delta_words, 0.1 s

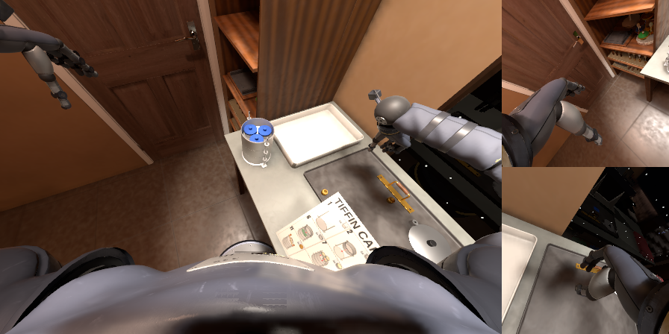R 472 500 374, 0 100 0, 100 0 8, 34, tips 15 22 125, 24 71 126, 6 71 125, -9 40 65, -21 39 59. L -403 242 360, 0 100 0, 1 0 -100, 96, tips 15 12 123, 21 -106 124, 4 -106 125, -13 -107 122, -28 -104 102. Base. Camera 1484, 0 86 51, 100 0 0

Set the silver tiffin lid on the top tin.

R right 37 down 9 near 41 cw 7 close 1t500500500i500500500m500499500r500500500l500500500 L right 0 B500500500
